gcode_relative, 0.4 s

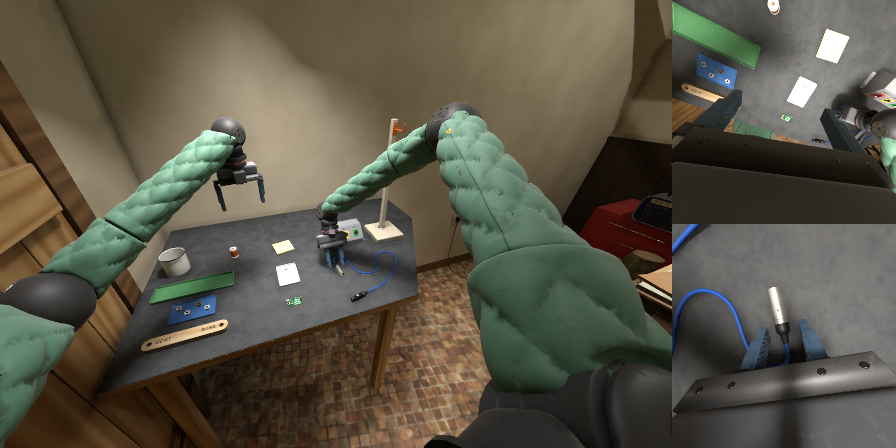R 743 -420 15, -44 8 -89, 18 98 0, 42. L 874 -152 295, 0 0 -100, 0 -100 0, 110. Camera 143 -52 620, 73 -45 -51, -52 -85 0

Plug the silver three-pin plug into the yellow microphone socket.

T1 G91 G1 X-0.3 Y-0.2 Z-0.2 A0.1 B0.1 C0.0 S1.6
